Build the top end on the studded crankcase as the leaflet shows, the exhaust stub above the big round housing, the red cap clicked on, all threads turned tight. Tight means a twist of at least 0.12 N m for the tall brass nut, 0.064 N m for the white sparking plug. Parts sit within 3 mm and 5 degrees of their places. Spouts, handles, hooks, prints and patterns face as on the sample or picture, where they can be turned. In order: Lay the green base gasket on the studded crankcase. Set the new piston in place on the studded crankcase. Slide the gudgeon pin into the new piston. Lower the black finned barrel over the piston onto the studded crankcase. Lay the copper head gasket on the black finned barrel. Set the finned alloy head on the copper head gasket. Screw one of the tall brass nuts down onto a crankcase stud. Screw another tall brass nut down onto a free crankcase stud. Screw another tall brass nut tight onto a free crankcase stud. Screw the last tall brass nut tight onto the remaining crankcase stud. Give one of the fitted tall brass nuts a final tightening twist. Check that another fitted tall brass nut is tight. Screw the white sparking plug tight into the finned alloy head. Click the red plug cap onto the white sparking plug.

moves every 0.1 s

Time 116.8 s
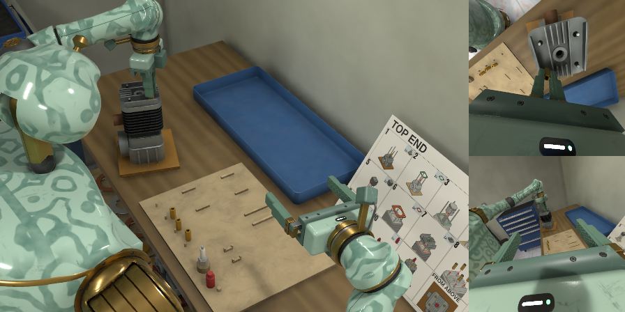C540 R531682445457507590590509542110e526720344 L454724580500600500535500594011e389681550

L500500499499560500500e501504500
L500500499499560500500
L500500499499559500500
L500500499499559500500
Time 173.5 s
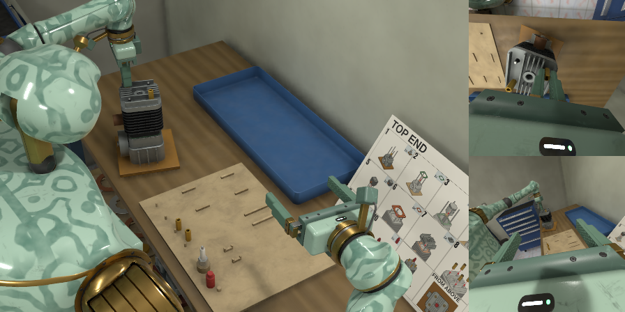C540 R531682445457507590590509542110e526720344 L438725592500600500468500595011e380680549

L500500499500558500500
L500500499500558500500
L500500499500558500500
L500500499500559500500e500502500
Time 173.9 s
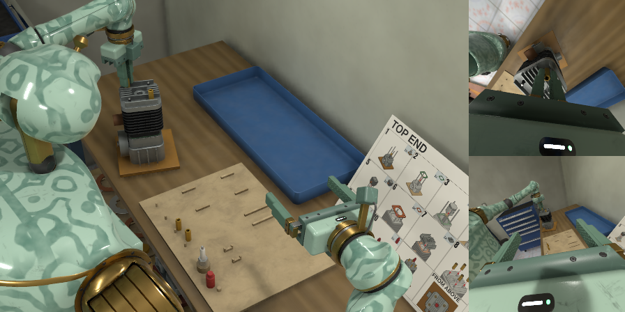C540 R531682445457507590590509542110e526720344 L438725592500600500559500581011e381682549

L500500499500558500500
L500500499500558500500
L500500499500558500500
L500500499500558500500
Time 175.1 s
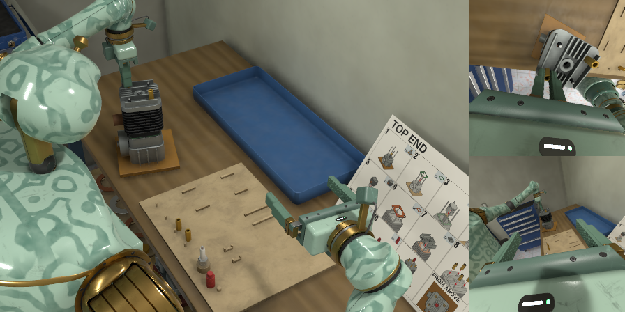C540 R531682445457507590590509542110e526720344 L438725592501600500539500408011e382688549

L500500499500500500511
hold
hold
hold
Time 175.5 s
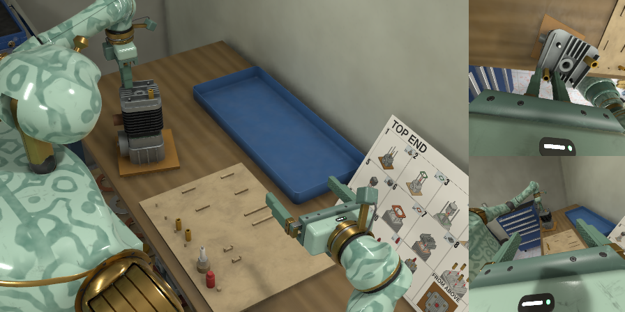C540 R531682445457507590590509542110e526720344 L438725592501600500539500408022e382689549

hold
L500499500500484500500
L500499500500461500500
L500500500500446500500
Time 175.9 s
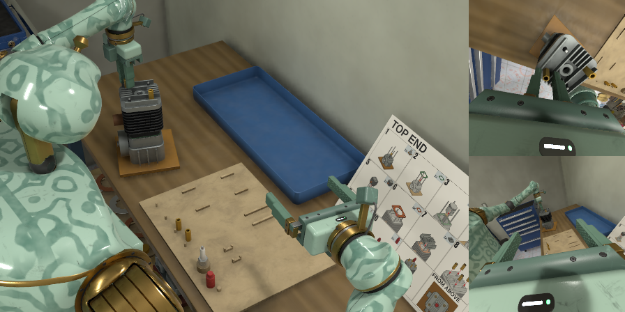C540 R531682445457507590590509542110e526720344 L438725592500600500569500428022e382687549

L499500500500441500500
L499499500500440500500
L500499499500441499500
L500499499500441500500
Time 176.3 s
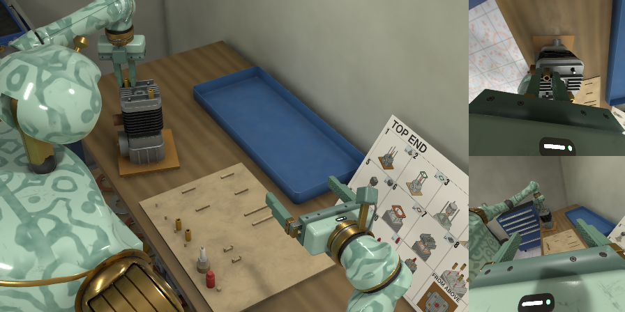C540 R531682445457507590590509542110e526720344 L438725592501600500600499507022e381684549

L500499500500442500500
L500499500500441500500
L500500500500441500500
L500499500500441500500
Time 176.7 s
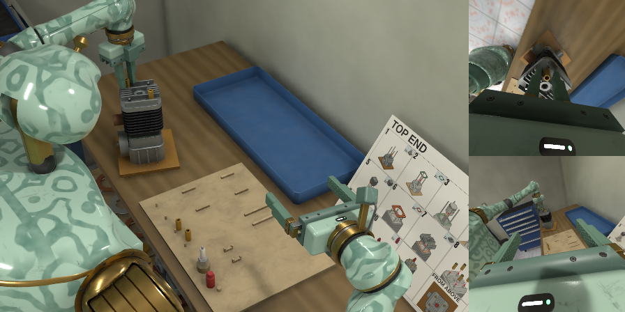C540 R531682445457507590590509542110e526720344 L438725592501600500559499581022e380682549

L499499500500441500500
L500499499500441500500
L500500499500441500500
L500500500499441500500
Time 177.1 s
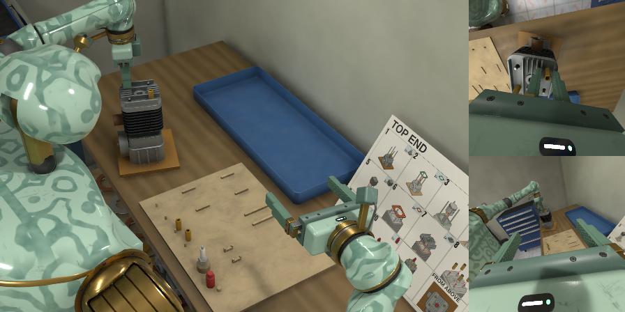C540 R531682445457507590590509542110e526720344 L438725592500600500476500597022e380680549

L500499500499441500500
L500499500500441500500
L499500500500441500500
L499500500500440500500
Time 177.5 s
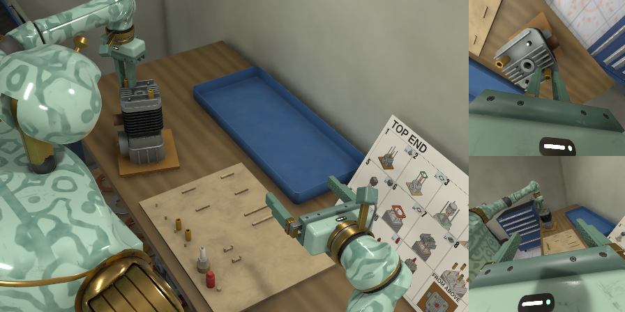C540 R531682445457507590590509542110e526720344 L438725592501600499410501544022e380678549

L499499500500441500500
L500499500500441500500
L500500499500441500500
L499499499500441500500
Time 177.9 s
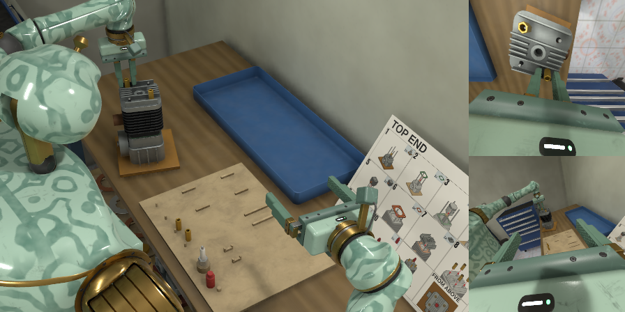C540 R531682445457507590590509542110e526720344 L438725592500600499408500460022e380676549

L499499500500441500478
L500499500500456500500
L500500500500479500500
hold
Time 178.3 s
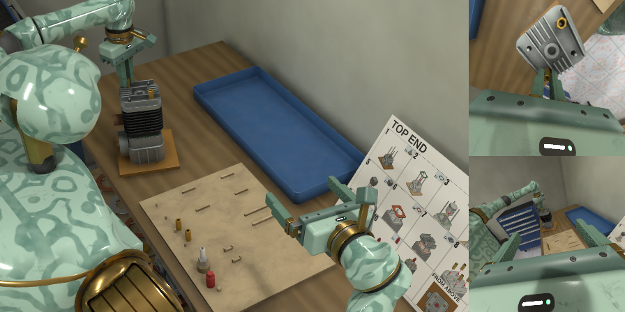C540 R531682445457507590590509542110e526720344 L438725592501600499440500420012e380675549

hold
L500500499500516500500
L500500499500539500500e500498500
L500500499500554500500
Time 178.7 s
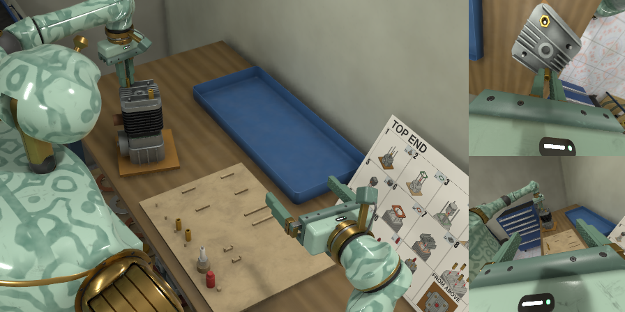C540 R531682445457507590590509542110e526720344 L438725592501600500415500447012e379675549

L500500499500558500500
L500500499500559500500
L500500499500560500500
L501500499500559500500
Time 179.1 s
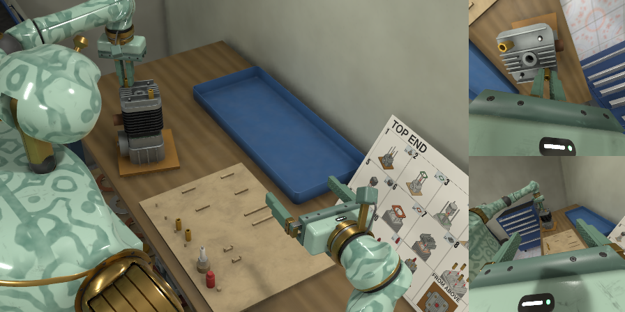C540 R531682445457507590590509542110e526720344 L438725592500600500405500531012e380676549

L501500499500559500500
L501500499500560499500
L500500499500559499500
L500500499500559499500
